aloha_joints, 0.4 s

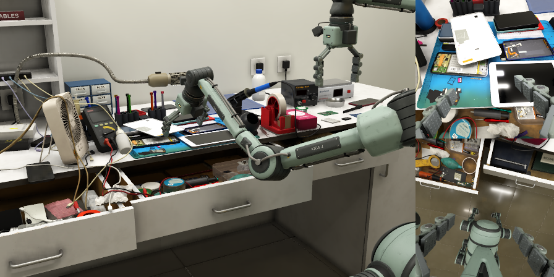R joints 121 9 -91 83 -60 98 -104, 476 72 224, 0 0 -100, 0 -100 0, 116. L joints 57 28 -4 67 28 -86 4, 788 425 63, 62 -1 -78, 14 -98 13, 116. Torso joints 235. Camera -548 968 475, 86 -41 -30, -43 -90 -2
[0.989, 0.485, -0.072, 1.169, 0.495, -1.503, 0.066, 1.00, 2.116, 0.156, -1.584, 1.446, -1.044, 1.702, -1.817, 1.00, 0.235]

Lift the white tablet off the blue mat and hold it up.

[1.084, 0.301, -0.084, 1.046, 0.318, -1.499, 0.005, 1.00, 2.115, 0.156, -1.584, 1.446, -1.043, 1.702, -1.818, 1.00, 0.235]
